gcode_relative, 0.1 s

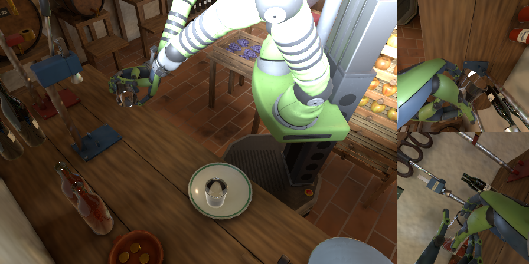R 707 160 221, 6 100 4, 100 -6 1, 65, tips 15 -2 145, 23 78 144, 6 78 144. L 713 167 225, 98 -5 -17, 16 -9 98, 83, tips 15 10 143, 23 -88 144, 6 -88 144. Camera 456 920 810, -1 -67 -74, -100 3 -1

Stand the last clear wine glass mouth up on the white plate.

T1 G91 G1 X0.0 Y0.0 Z0.0 A0.0 B0.0 C0.0 S50.0
T2 G91 G1 X0.0 Y0.0 Z0.0 A0.0 B0.0 C0.0 S75.1
T2 M100 (thumb) 0.1 -3.2 0.9
T2 M100 (index) 0.0 1.6 0.0
T2 M100 (middle) 0.0 1.6 0.0
